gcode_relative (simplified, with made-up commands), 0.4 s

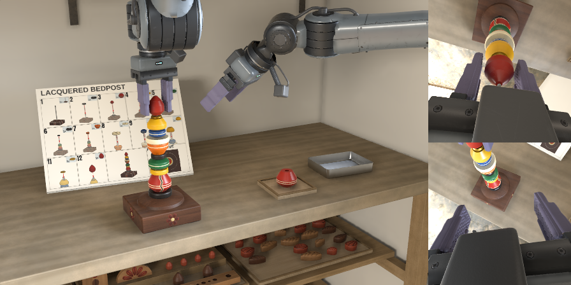R 438 8 306, 57 41 -71, 59 -81 0, 94. L 542 122 276, 1 0 -100, 14 -99 0, 47. Base. Camera -583 509 566, 86 -41 -30, -43 -90 -2

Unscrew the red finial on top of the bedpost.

T2 G91 G1 X0.5 Y-0.3 Z0.1 A-0.1 B0.3 C-48.0 S47.2
